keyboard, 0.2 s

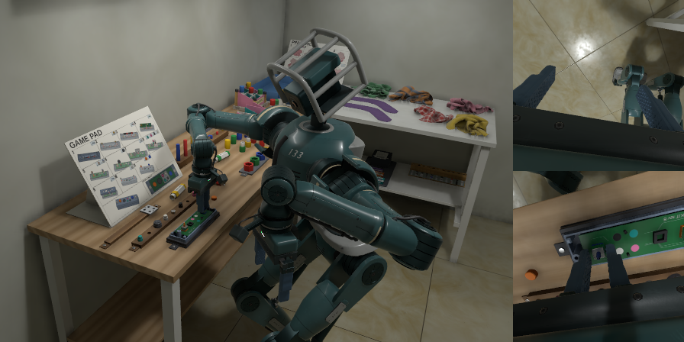R -141 785 1308, 0 100 0, -42 1 -91, 22. L 57 601 740, 0 100 0, -37 0 93, 110. Base. Camera 838, 2 44 90, 100 -5 0

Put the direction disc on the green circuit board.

R> a4 r28 s1 e9 z15
